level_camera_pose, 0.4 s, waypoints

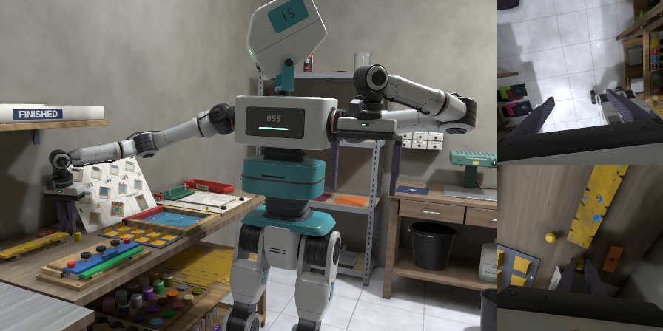R -635 470 1423, 2 99 14, -99 0 16, 23. L 282 196 974, 0 100 0, -90 0 43, 128. Base. Camera 1275, 0 15 99, 100 -3 0
R341618606502599514401500516023 L570549493500600500410500543128 B500500500

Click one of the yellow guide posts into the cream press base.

R342616605502599514401500516000
